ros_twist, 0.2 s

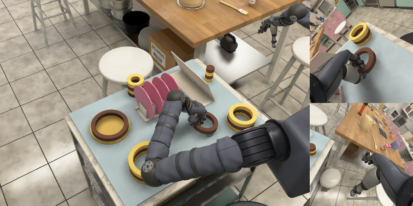R 660 -230 262, 0 0 -100, 100 0 0, 96, tips 15 -12 123, 21 106 124, 4 106 125, -13 107 122, -28 104 102. L 429 212 64, 0 0 -100, -14 99 0, 12, tips 15 -33 124, 24 -59 125, 6 -60 125, -10 -42 56, -22 -42 52. Base. Camera -323 652 1128, 64 -21 -74, -31 -95 0

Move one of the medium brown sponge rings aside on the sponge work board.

right_twist: {linear: {x: 0.000, y: 0.000, z: 0.000}, angular: {x: 0.00, y: 0.00, z: 0.00}}
right_gripper: {position: 0.096}
right_thumb: {thumb_x: 0.000, thumb_y: 0.000, thumb_z: 0.000}
right_index: {index_x: 0.000, index_y: 0.000, index_z: 0.000}
right_middle: {middle_x: 0.000, middle_y: 0.000, middle_z: 0.000}
right_ring: {ring_x: 0.000, ring_y: 0.000, ring_z: 0.000}
right_little: {little_x: 0.000, little_y: 0.000, little_z: 0.000}
left_twist: {linear: {x: 0.003, y: 0.007, z: -0.026}, angular: {x: 0.00, y: 0.00, z: 0.00}}
left_gripper: {position: 0.000}
left_thumb: {thumb_x: 0.000, thumb_y: 0.000, thumb_z: 0.000}
left_index: {index_x: 0.000, index_y: 0.000, index_z: 0.000}
left_middle: {middle_x: 0.000, middle_y: 0.000, middle_z: 0.000}
left_ring: {ring_x: 0.000, ring_y: 0.000, ring_z: 0.000}
left_little: {little_x: 0.000, little_y: 0.000, little_z: 0.000}
cmd_vel: {linear: {x: 0.000, y: 0.000}, angular: {z: 0.00}}
